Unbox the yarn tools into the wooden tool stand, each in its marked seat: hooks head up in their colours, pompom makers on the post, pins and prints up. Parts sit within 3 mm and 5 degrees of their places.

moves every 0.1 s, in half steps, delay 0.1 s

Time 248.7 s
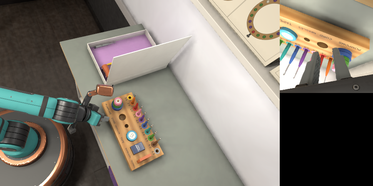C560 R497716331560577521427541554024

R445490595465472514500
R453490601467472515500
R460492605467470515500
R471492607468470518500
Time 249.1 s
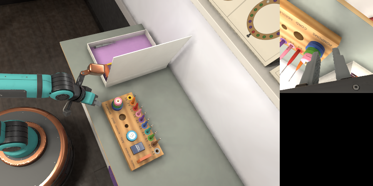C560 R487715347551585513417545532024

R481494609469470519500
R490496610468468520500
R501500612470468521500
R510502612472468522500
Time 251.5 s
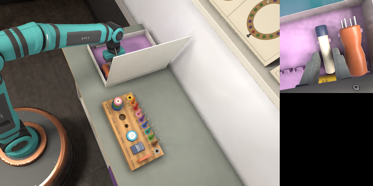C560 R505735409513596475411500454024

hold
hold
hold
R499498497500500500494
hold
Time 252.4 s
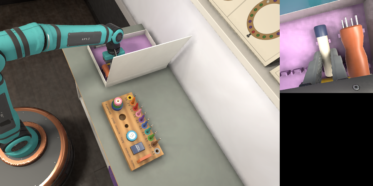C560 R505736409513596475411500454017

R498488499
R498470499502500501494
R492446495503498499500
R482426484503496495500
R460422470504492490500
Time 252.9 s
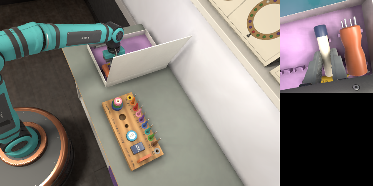C560 R505733409513596476411500454016

R434430454505486489500
R414450441505484489500
R400472433504482490500
R400496426500484496500
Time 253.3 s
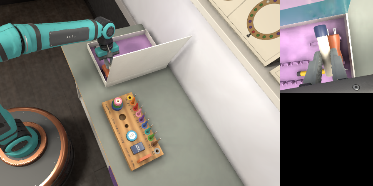C560 R496721403520596479415506448016

R405518419496486502500
R419536414494490506500
R435554412494494510500
R455564422495496511500
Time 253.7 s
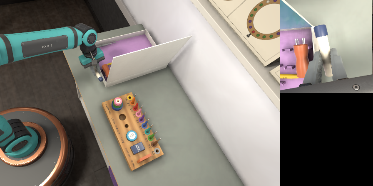C560 R481723389523595480420507440016

R473570441495498511500
R488566462
R495556482
R498538492
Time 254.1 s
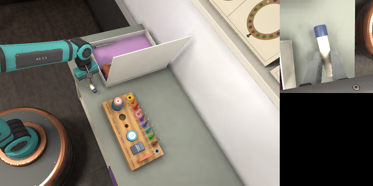C560 R475735378518596478421500439016

hold
hold
R498500499
hold
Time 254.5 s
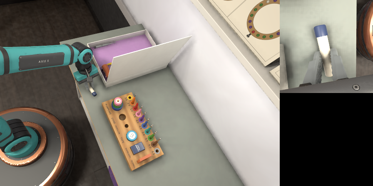C560 R475739378517596478421500439016

hold
R498500499500500500512
hold
hold
hold
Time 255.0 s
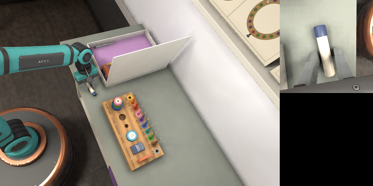C560 R475740378517596477421500439028

R502498497507502504500
R504498493518502513500
R507498488528502520500
R509498486533500523500
R510498485535500524500
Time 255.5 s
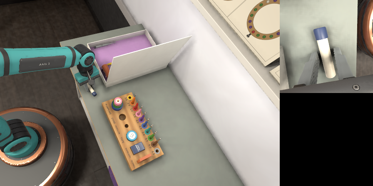C560 R476740377511598485420500440028

R510498485533500526500
R511496483533500526500
R511496483533500526500
R511494483535500524500
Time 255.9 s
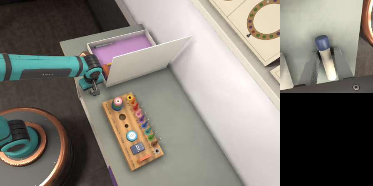C560 R477740374496600504420500439028

R511494483535500524500
R510494485532500525500
R509494486532500525500
R507496488533500526500
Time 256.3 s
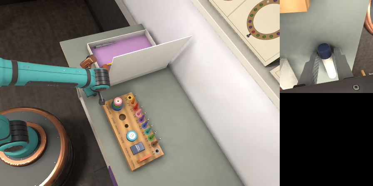C560 R479739372482595524420500439028

R506498490535500524500
R505498492528500520500
hold
R501498498507500504500
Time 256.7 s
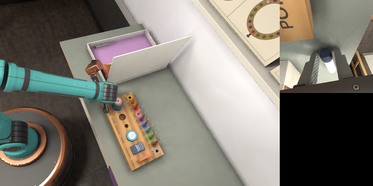C560 R481739370469585541420500439028

hold
hold
hold
R498498499500500500494
hold
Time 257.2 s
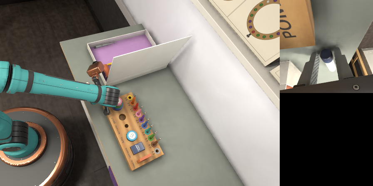C560 R481739370467583544420501439028

R498498499500500500494
hold
R497498501500500500494
hold
R497486501500500500494
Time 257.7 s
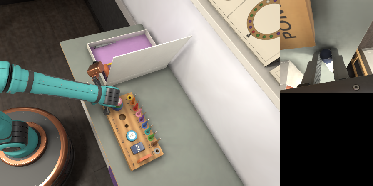C560 R481739370467583544420500439020

R498468499
R503450492495498492500
R511440479490494482500
R521436463483490471500
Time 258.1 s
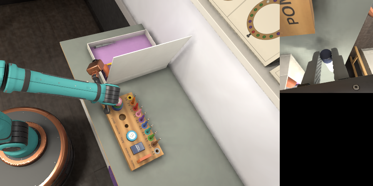C560 R482734369468585543421501439020

R532438449480488464500
R538442443478486460500
R543448439476486459500
R543454439475486461500
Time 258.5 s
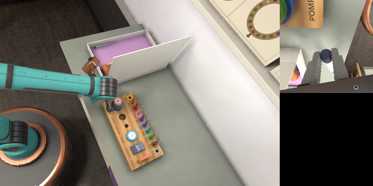C560 R487724361484594531427510433020

R544458440475486461500
R545460443475486461500
R544464445473486460500
R545466448473486460500
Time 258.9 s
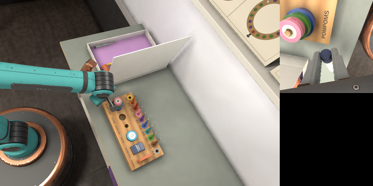C560 R495717351504598518436516425020

R544468449472486461500
R545472450472486461500
R546474453472486461500
R545474455472486461500
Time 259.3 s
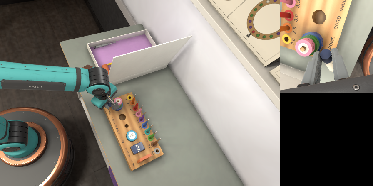C560 R503712343525597504446517418020

R545476458472486461500
R546478460472486461500
R548480461472488461500
R548482461471488460500
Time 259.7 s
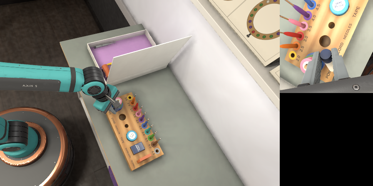C560 R511708336546588492456514411020

R548488464470490462500
R547492466470490462500
R548496469471490463500
R541504472474490467500
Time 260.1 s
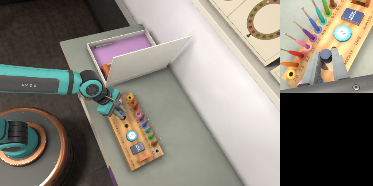C560 R519706330565574481464507407020

R534510479476492471500
R523520486483494478500
R511526493490496486500
R504524498495498492500
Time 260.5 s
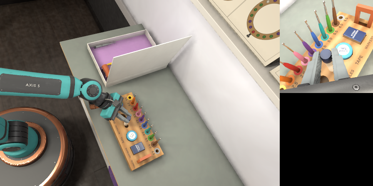C560 R525708326577559476469501405020

R500516500
R498506499
hold
hold
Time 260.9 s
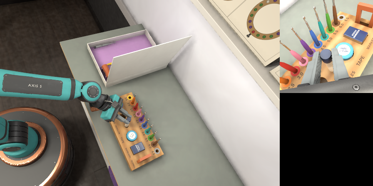C560 R526711326578557475470500405020

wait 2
R501500498499500502500
R502504497
R502508497
R499510497
R498510499
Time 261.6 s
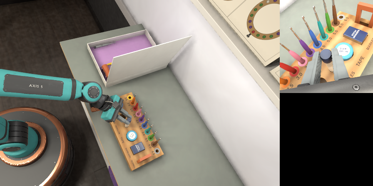C560 R526712326578558475470500405020

R497510501
R497510501
R498512499
R498512499
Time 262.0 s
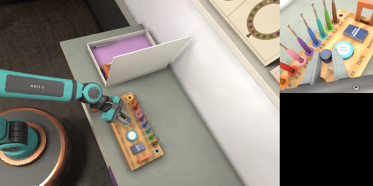C560 R526714326578558475470500405020

R498512499
R498510499
R498510499
R498510499
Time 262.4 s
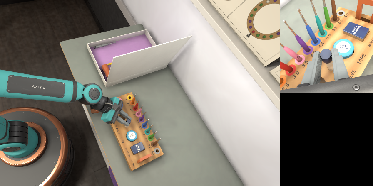C560 R526716326578558475470500405020

R497508501
R497504501
hold
hold
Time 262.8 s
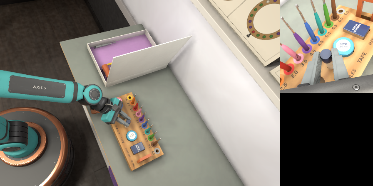C560 R526718326578558475470500405020

R498498499500500500510
R498498499500500500508
hold
R498498499
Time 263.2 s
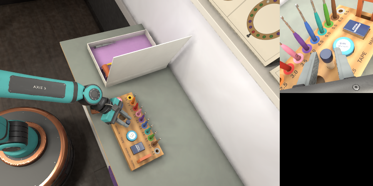C560 R526718326578558475470500405028

R496496500
R483486504
R465476511502502501500
R440466524506506506500
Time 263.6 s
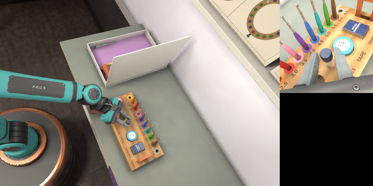C560 R525718326578558475470499405028

R419466539511510512500
R405474558518518521500
R398486573522522525509
R398496587524526529500
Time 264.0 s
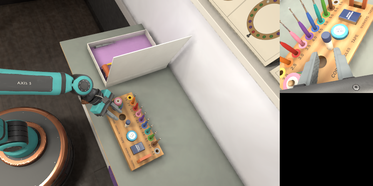C560 R512712333571565474463504407032

R402502597523528531500
R408504605521530530500
R414504611521530530500
R425506616519532531500
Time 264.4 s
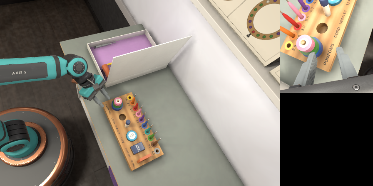C560 R495713349555579473447507415037

R437506619517534529500
R454510622514534530500
R469514625514536530500
R488518625511536531500
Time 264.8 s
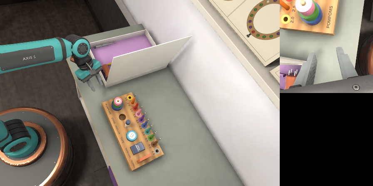C560 R485714369535589472431505428037

R510526624510536530500
R531534616506534528500
R547540605506530525500
R552544587504526519500
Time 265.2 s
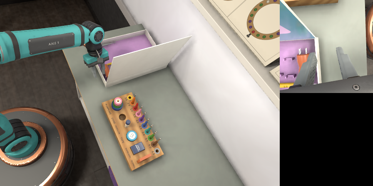C560 R487718389514595471418495444037

R549544569503520514500
R539538548501514510500
R528530534501508506500
R516518520501504503500
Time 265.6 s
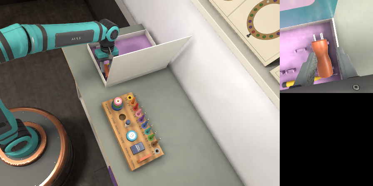C560 R495726401503596471412488453037

hold
hold
hold
R498512499
R498526496
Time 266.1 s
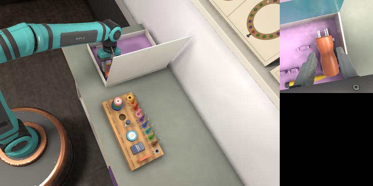C560 R496728403502596471412488454037

R498536496
R495534497
R495526497
R497516498
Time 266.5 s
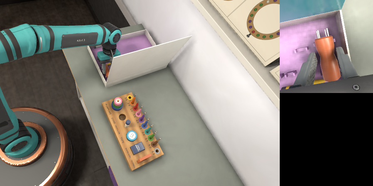C560 R496733402502596471412488454037

hold
hold
hold
R498498499500500500494
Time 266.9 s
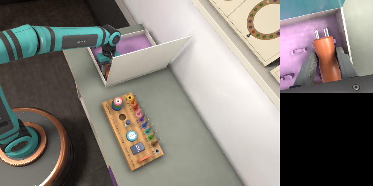C560 R496735402502596471412488454037

hold
hold
R498498499500500500494
hold
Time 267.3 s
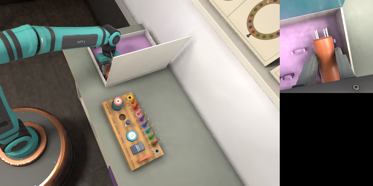C560 R496735402502596471412488454031

R498498499500500500494
R498486499
R498466499
R486446489504498498500
R463434469506492494500
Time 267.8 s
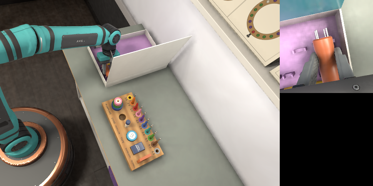C560 R495732402502596471412488454030

R437438446508486491500
R415456428507482488500
R412486411507480488500
R421516401506480490500
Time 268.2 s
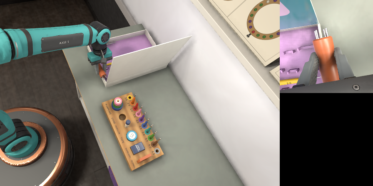C560 R485723393509597476415495447030

R444544406505484492500
R469562422
R486568447499496497500
R494560472
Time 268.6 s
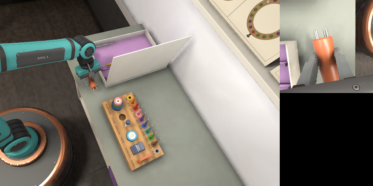C560 R477731378515597480420500440030

R496544488
R498522496
hold
hold
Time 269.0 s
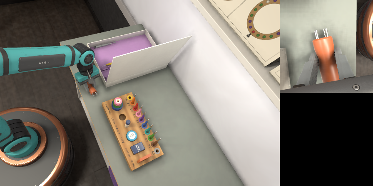C560 R476738376515597479420500439030

hold
R500498500500500500511
hold
hold
R498498499
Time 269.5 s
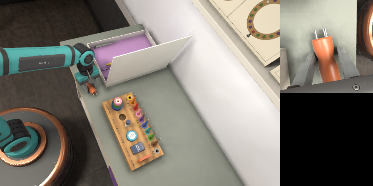C560 R476738376515597479420500439041

R499498497507500504500
R500498496519500512500
R501498494528500520500
R503500492533500523500
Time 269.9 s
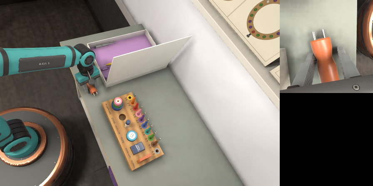C560 R476738376513598483420500439041

R505500492535500524500
R505498492535500524500
R505496492533500526500
R505494492533500526500
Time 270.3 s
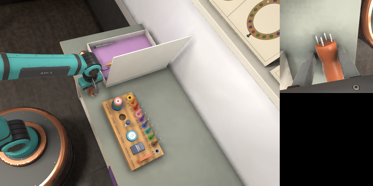C560 R477739375499600502421500439041

R505494492533500526500
R506494490533500526500
R506496490535500524500
R506496490535500524500
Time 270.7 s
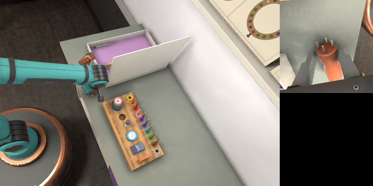C560 R478738373484596521421500439041

R506496490533500523500
R505496492532500525500
R503498495527500521500
R500498496518500513500
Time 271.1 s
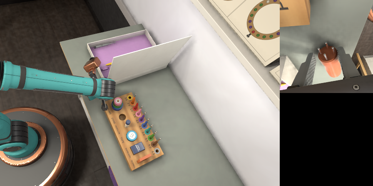C560 R480737372470587540421501439041

R498498499
hold
hold
R498498499500500500494
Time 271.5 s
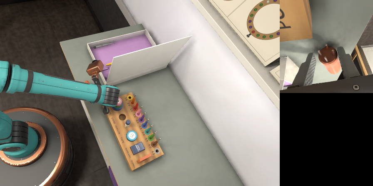C560 R480737371465582546420500439041

hold
R498498499500500500494
hold
R497498501500500500494
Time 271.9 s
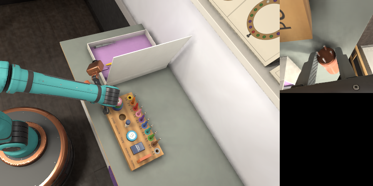C560 R480737371465582546420500439033

hold
R497494501500500500494
R497478501498500499500
R499458497497500498500
R505436484490498489500
